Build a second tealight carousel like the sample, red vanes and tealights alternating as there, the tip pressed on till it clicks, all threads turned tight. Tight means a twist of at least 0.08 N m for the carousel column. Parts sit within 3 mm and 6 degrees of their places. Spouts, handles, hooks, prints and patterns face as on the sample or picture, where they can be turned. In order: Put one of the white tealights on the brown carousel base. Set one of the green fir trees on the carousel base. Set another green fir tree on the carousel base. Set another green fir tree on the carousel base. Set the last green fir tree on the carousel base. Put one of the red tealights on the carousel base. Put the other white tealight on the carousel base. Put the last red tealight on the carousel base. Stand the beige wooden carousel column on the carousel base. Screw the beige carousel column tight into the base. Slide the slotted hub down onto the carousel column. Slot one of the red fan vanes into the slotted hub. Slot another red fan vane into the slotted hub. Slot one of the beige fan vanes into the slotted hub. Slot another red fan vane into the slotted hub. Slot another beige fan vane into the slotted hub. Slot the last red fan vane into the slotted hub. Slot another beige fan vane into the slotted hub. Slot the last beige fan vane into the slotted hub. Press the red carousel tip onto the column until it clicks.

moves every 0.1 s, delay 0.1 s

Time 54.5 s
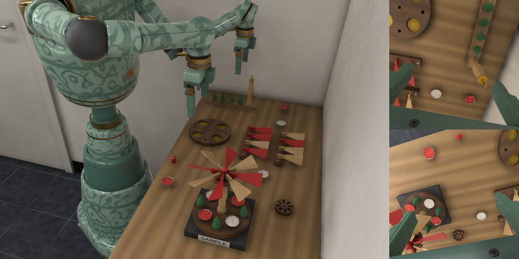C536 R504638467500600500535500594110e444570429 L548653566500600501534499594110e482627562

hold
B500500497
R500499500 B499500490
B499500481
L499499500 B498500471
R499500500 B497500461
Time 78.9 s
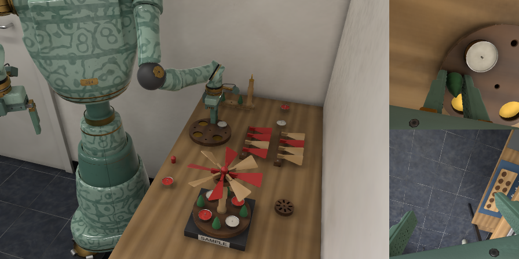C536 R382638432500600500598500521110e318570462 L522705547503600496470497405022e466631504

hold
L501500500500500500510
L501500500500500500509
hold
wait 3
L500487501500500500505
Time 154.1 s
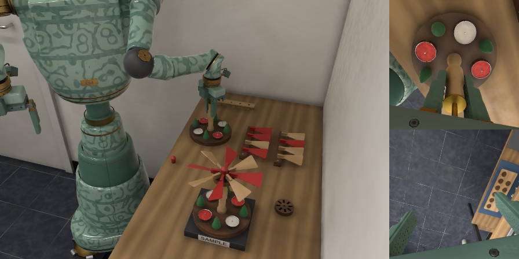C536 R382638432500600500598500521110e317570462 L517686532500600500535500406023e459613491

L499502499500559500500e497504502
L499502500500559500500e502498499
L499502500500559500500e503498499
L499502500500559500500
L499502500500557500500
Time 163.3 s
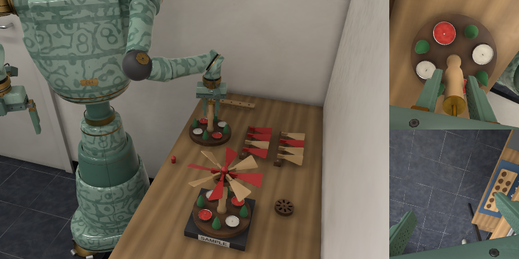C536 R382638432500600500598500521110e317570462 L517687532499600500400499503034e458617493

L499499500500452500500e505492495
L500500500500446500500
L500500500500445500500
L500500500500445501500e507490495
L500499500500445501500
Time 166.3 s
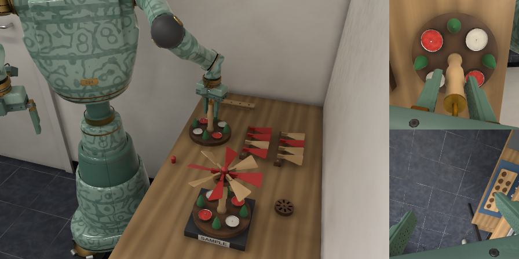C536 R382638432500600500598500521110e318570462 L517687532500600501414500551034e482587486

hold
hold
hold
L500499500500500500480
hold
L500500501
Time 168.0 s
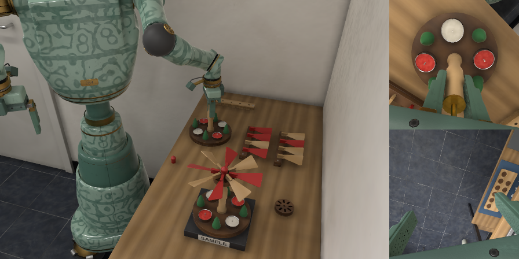C536 R382638432500600500598500521110e318571462 L517687532501600500494500600022e476593485

L498501500501558501500
L498501500501559500500e488512502
L498501500500559500500
L498501500501558500500
L498501500501558500500
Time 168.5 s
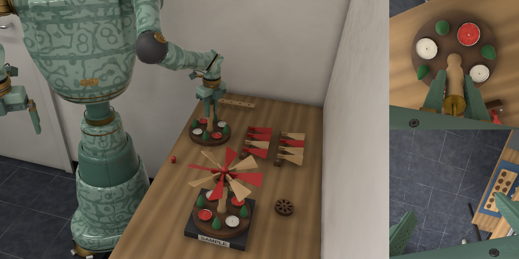C536 R382638432500600500598500521110e318570462 L517687531500600500584500555022e470599486

L498501501500558500500e490512503
L499501501500558500500
L499501501500558500500e491511504
L499501501501558499500
L499501502501558499500e491511504
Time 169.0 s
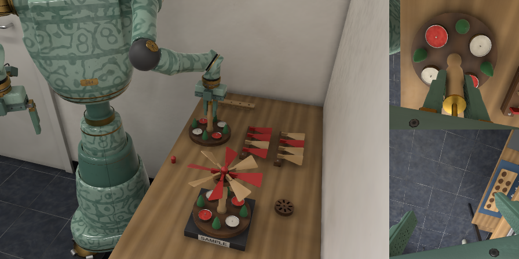C536 R382638432500600500598500521110e317570462 L516687531500600500590500455022e465606488

L499501502500558500500
L499502502500558500500
L500502502500558500500e492511506
L500502502500558500500
L500502501501558500500e494510505
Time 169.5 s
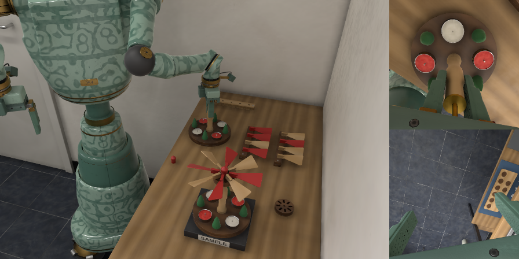C536 R382638432500600500598500521110e317570462 L516687532500600500506500400022e460611490

L501502501501558499500e500501500
L501502501500558499500e502499499
L501502501500558500500
L501502501500558500500
L501502501500556500500e494510506
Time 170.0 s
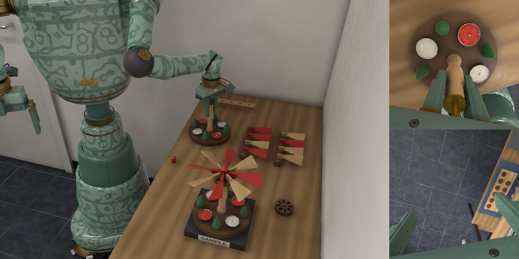C536 R382638432500600500598500521110e317571462 L517687532500600500417500445022e459613491

L501502500500545499500
L501502500500534500500
L501502500500525500500
L501502500500518499500
L501502500500510499500
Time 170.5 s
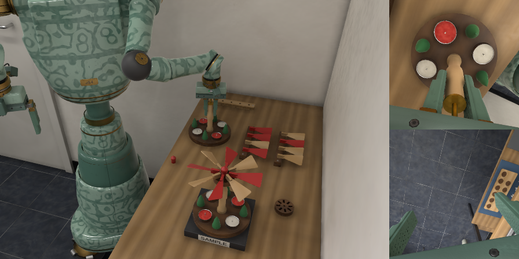C536 R382638432500600500598500521110e318570462 L517687532500600500400500508022e457617494

L501502500500504500500
Le501498498
hold
hold
L500500500
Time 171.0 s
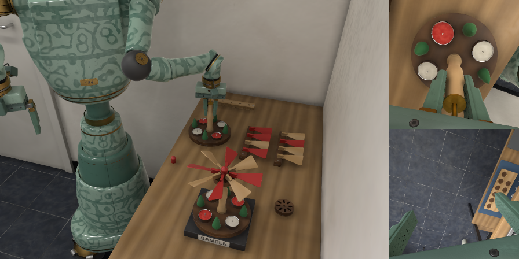C536 R382638432500600500598500521110e318570462 L517687532500600500401500514022e457617494

hold
hold
hold
L501500500500500500521
hold
hold
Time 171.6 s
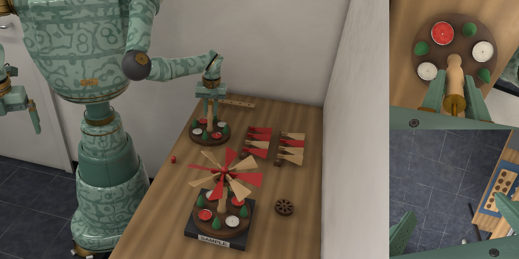C536 R382638432500600500598500521110e318570462 L517687532500600500401500514040e457617494

hold
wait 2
L499488501500498500500
L498478502500496500500
L493477506500490500500
L487483513500484500500
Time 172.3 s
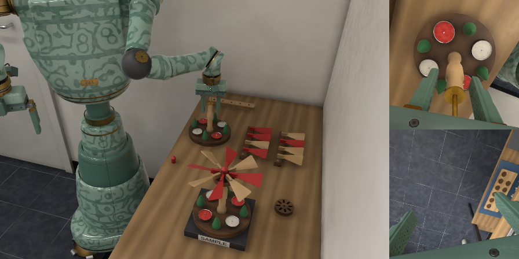C536 R382638432500600500598500521110e317570462 L517683532500600500401500512043e457614492

L479490521500477500500
L473496528500472500500e494501501
L472502529500471500500e497502501
L475508525500474500500e503500500
L483514517500478500500e504503501
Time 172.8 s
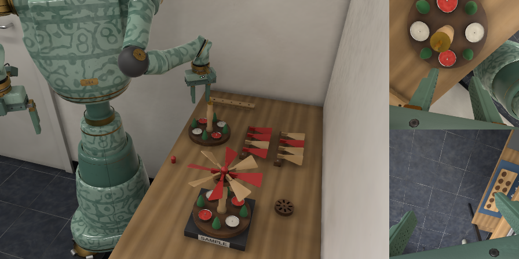C536 R382638432500600500598500521110e318570462 L504679544501600500406501466043e456613492

L490517510500483501500e501506503
L496512504500490501500e499505503
Le499502501
hold
hold
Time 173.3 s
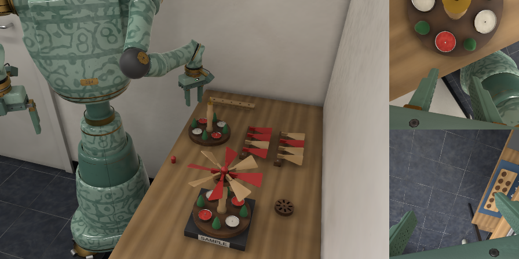C536 R382638432500600500598500521110e318571462 L501684548500600500415500447043e456615492

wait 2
B500500501
B500499504
B500497509
B500496515
B500495520
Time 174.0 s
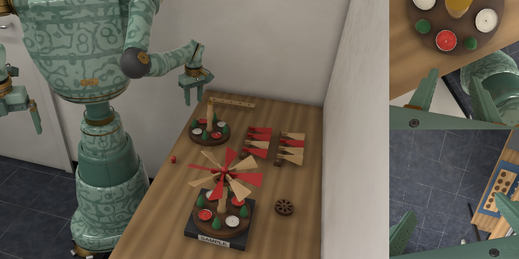C536 R383638432500600500598500522110e318570460 L500684549500600500416500446043e456615493

B500493525
L500500501 B500492529
B501491534
B501490539
B501488544
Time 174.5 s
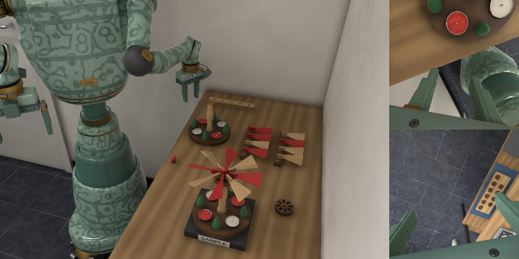C536 R392638430500600500595500531110e324570452 L497684558500600500421500439043e459615498

B500487548
B501486552
B501485556
B501483560
B501483564
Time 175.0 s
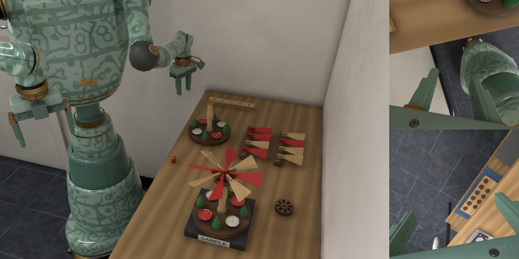C536 R408638428500600500588500548110e338570438 L489684573500600500433500425043e462615507

B501482568
B502481571
L500500500 B502480574
B502479577
B501479579
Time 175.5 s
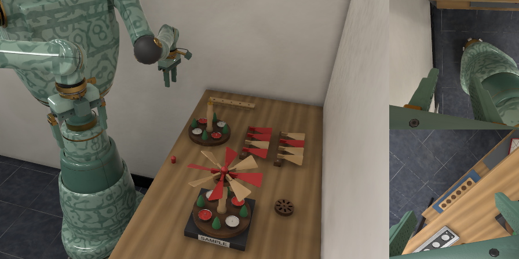C536 R431638430500600500573500568110e360570422 L473684590500600500454500411043e463615520

B502478581
B502478584
B502477586
B502476587
B502476588
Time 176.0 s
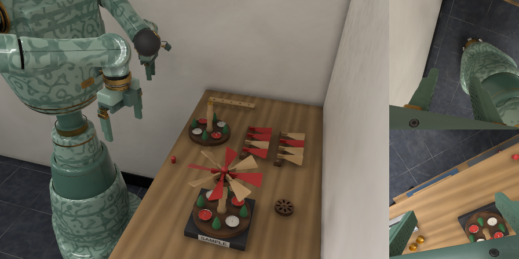C536 R459638442500600500547500588110e398570411 L447684607500600500485500401043e460615539

B502476589
B502476590
B503476590
B503476590
B502476590
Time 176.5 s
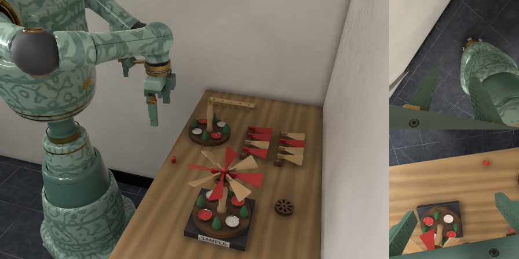C536 R479638460500600500519500598110e427570412 L419684614500600500515500401043e453615551

B502476590
B502476589
B502476587
B502477586
B502477585
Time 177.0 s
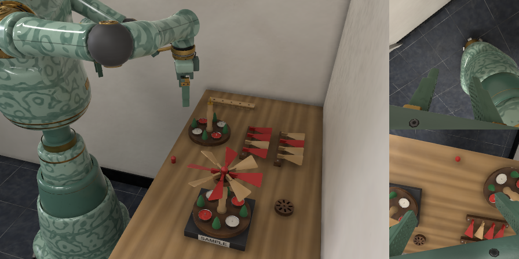C536 R495638485500600500487500599110e461570423 L389684612500600500546500411043e441615563

B502478583
B502478580
B502479578
B502480575
B502481572
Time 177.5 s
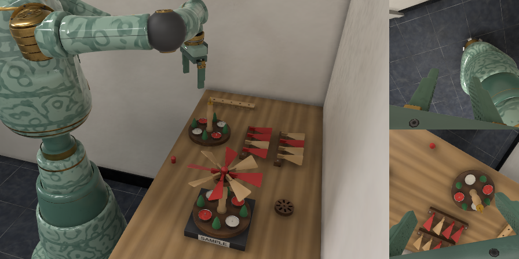C536 R502638514500600500456500590110e491570446 L360684600500600500572500431043e424615571

B501481569
B501482566
B501483563
B501485559
B501486554
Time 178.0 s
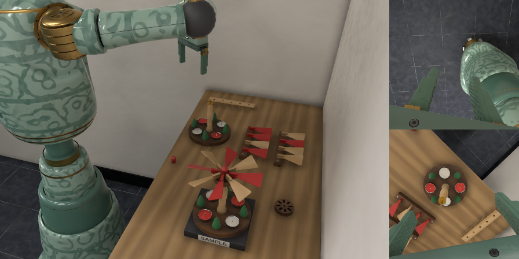C536 R501638534500600500437500578110e504570463 L344684587500600500586500448043e413615572

B501486550
B501487546
B500489541
B500490536
B500491532
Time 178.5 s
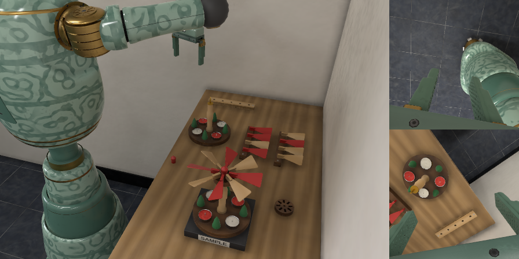C536 R497638550500600500424500565110e512570481 L333684574500600500593500464043e404615572

B501493527
B501494522
B500495517
B500497512
B500499507
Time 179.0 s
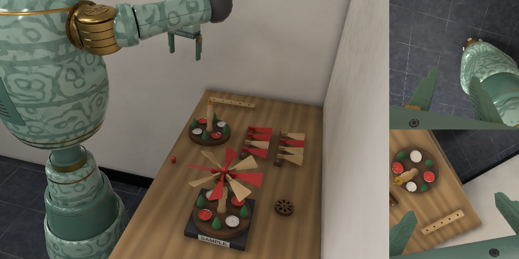C536 R493638559500600500418500557110e516570491 L328684566500600500596500474043e399615571

hold
hold
hold
hold
R500501500 L500501500e501505496
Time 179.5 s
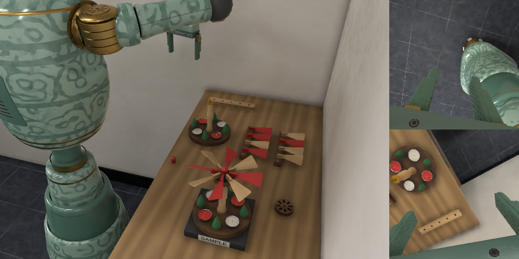C536 R493638559500600500418500557110e516570492 L327684565500600500597500474043e398615571

R500506500e500504501 L500506500e503519484
R500513500e501510502 L500513499e504532478
R500521499e502516502 L500520499e502535484
R500527499e503522503 L500526499e501533492
R499526500e503522503 L500526500500500500500e501529497
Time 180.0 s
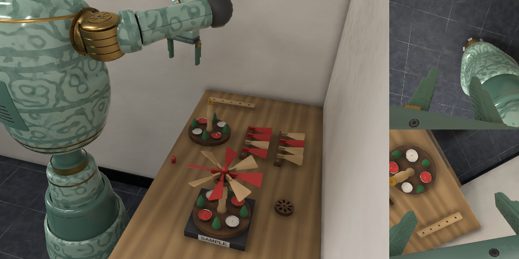C536 R493645559500600500418500557110e516574493 L327691565500600500597500474043e399626565

R499522500e503521502 L500522500e501527500
R500521500e503520502 L500521500e501527501
R500522499e504522502 L499522499e500528501
R500522499e504521502 L499522500e500528501
R500520500e504520502 L500521500e500527501
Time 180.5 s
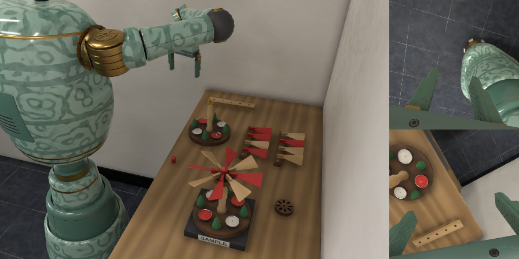C536 R493659559500600500418500557110e519588494 L327704565500600500597500474043e400643564

R500520500e504520502 L500521500e501527501
R500518500e504520502 L500519500e500527501
R500513499e504517501 L500514500e500525504
L500507500e500515504
hold
